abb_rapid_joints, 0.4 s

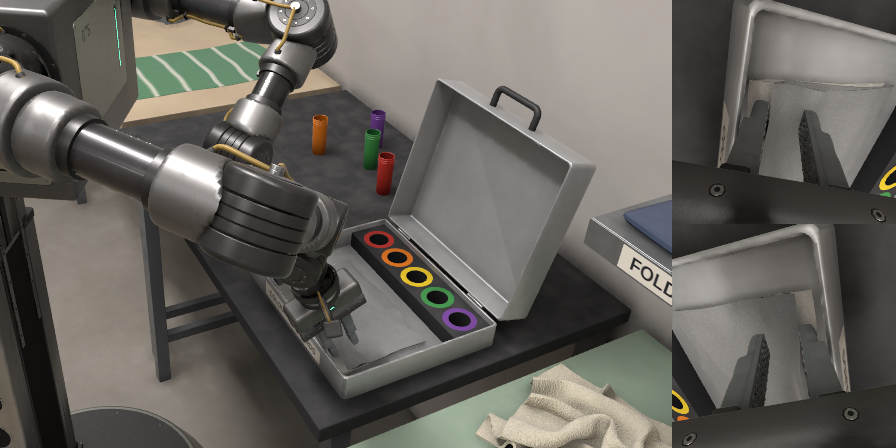R joints 88 30 -122 110 -42 -28 41, 513 -165 48, 32 19 -93, -80 -47 -37, 26. L joints 90 -19 -125 103 -75 -17 154, 411 7 48, 32 19 -93, 80 48 37, 26. Torso joints 800. Base. Camera 486 -1074 863, 1 84 -55, 100 3 6
T_ROB_R: MoveAbsJ [88.0,29.5,-122.1,110.4,-42.4,-28.0,41.5], vmax, fine, tool0;
T_ROB_R: g_MoveTo 26.1;
T_ROB_L: MoveAbsJ [90.2,-18.9,-125.3,102.7,-75.1,-17.4,154.5], vmax, fine, tool0;
T_ROB_L: g_MoveTo 26.3;
Set_torso [800.0];
Set_base [0.0,0.0,0.0];

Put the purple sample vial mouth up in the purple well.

T_ROB_R: MoveAbsJ [95.8,31.4,-120.1,117.5,-49.1,-24.5,48.4], vmax, fine, tool0;
T_ROB_L: MoveAbsJ [102.5,-15.5,-121.2,114.6,-73.7,-11.7,152.9], vmax, fine, tool0;
